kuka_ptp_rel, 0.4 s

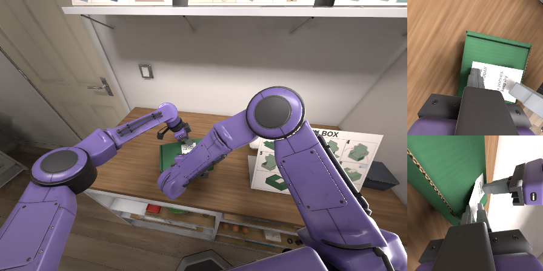R joints 125 -5 48 111 -86 -96 68, 515 -36 106, 80 -33 -50, 53 1 85, 13. L joints 97 7 75 55 -38 -79 -25, 610 -46 97, 0 -37 -93, -100 -2 0, 0. Torso joints 747. Base. Head -12 44. Camera 131 -17 607, 70 -15 -69, -21 -98 0

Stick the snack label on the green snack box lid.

R: PTP_REL {A1 2.69, A2 -0.69, A3 1.26, A4 3.85, A5 2.87, A6 -1.36, A7 2.99}
R: GRIP(12.2)
L: PTP_REL {A1 -0.08, A2 -0.08, A3 -0.02, A4 -0.22, A5 0.06, A6 -0.03, A7 -0.13}
L: GRIP(0.1)
